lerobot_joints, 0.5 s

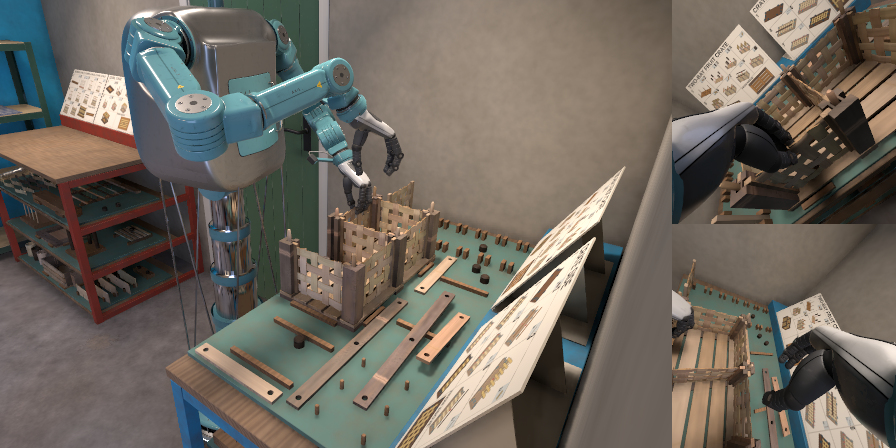R joints 64 38 -64 110 55 -72 29, 478 -102 355, 0 0 -100, 82 58 0, 50, tips 15 14 125, 21 79 126, 4 79 126. L joints 20 34 -59 116 4 -67 51, 373 101 160, 4 -3 -100, -96 29 -4, 3, tips 15 -37 125, 24 -55 126, 7 -55 126. Torso joints 495. Base. Camera 744 -1001 655, -33 84 -43, 93 37 2
{"right_j1.pos": 63.9, "right_j2.pos": 38.3, "right_j3.pos": -63.8, "right_j4.pos": 109.6, "right_j5.pos": 54.6, "right_j6.pos": -71.8, "right_j7.pos": 29.5, "right_grip.pos": 52, "right_thumb_x.pos": 15.1, "right_thumb_y.pos": 14.0, "right_thumb_z.pos": 124.7, "right_index_x.pos": 20.9, "right_index_y.pos": 78.9, "right_index_z.pos": 125.6, "right_middle_x.pos": 4.5, "right_middle_y.pos": 79.0, "right_middle_z.pos": 125.8, "left_j1.pos": 19.7, "left_j2.pos": 34.3, "left_j3.pos": -58.6, "left_j4.pos": 116.4, "left_j5.pos": 4.4, "left_j6.pos": -67.4, "left_j7.pos": 50.5, "left_grip.pos": 3, "left_thumb_x.pos": 14.8, "left_thumb_y.pos": -36.9, "left_thumb_z.pos": 124.8, "left_index_x.pos": 23.6, "left_index_y.pos": -55.3, "left_index_z.pos": 125.9, "left_middle_x.pos": 6.5, "left_middle_y.pos": -54.9, "left_middle_z.pos": 126.1, "t1.pos": 494.6, "forward.pos": 0.0, "left.pos": 0.0, "turn_left.pos": 0.0}

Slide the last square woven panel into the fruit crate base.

{"right_j1.pos": 63.9, "right_j2.pos": 38.3, "right_j3.pos": -63.8, "right_j4.pos": 109.6, "right_j5.pos": 54.6, "right_j6.pos": -71.8, "right_j7.pos": 29.5, "right_grip.pos": 52, "right_thumb_x.pos": 14.9, "right_thumb_y.pos": 14.2, "right_thumb_z.pos": 124.7, "right_index_x.pos": 20.9, "right_index_y.pos": 79.1, "right_index_z.pos": 125.6, "right_middle_x.pos": 4.5, "right_middle_y.pos": 79.0, "right_middle_z.pos": 125.7, "left_j1.pos": 19.7, "left_j2.pos": 34.3, "left_j3.pos": -58.6, "left_j4.pos": 116.4, "left_j5.pos": 4.3, "left_j6.pos": -67.4, "left_j7.pos": 50.5, "left_grip.pos": 16, "left_thumb_x.pos": 14.7, "left_thumb_y.pos": -31.2, "left_thumb_z.pos": 124.7, "left_index_x.pos": 23.1, "left_index_y.pos": -61.7, "left_index_z.pos": 125.8, "left_middle_x.pos": 6.4, "left_middle_y.pos": -62.2, "left_middle_z.pos": 125.9, "t1.pos": 494.6, "forward.pos": 0.0, "left.pos": 0.0, "turn_left.pos": 0.0}
